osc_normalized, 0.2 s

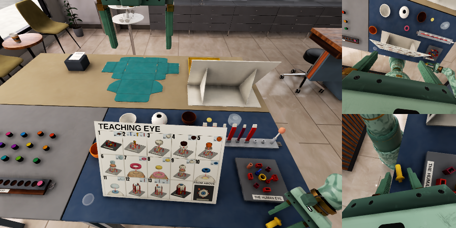R 224 -350 32, -23 59 -77, 93 37 1, 44. L 472 78 505, -1 0 -100, 0 -100 0, 110. Base. Camera 119 2 659, 67 2 -74, 3 -100 0

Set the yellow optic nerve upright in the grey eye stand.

[0.000, 0.002, -0.059, 0.000, 0.000, 0.000, 0.21, 0.000, 0.000, 0.000, 0.000, 0.000, 0.000, -1.00, 0.000, 0.000, 0.000]
